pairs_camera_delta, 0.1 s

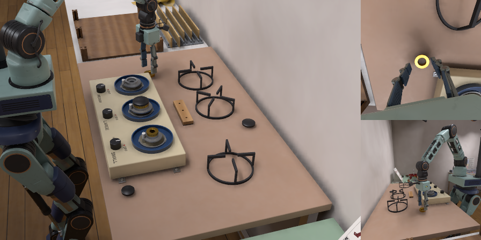R -138 -239 1889, -1 81 59, 59 48 -65, 65. Base. Camera 966, 0 -81 -59

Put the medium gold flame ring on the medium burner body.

position x=+1 y=+6 z=+2 rotation rx=+0.1 ry=+0.2 rz=+0.0 | base forward=+0 left=+0 turn_left=+0.0
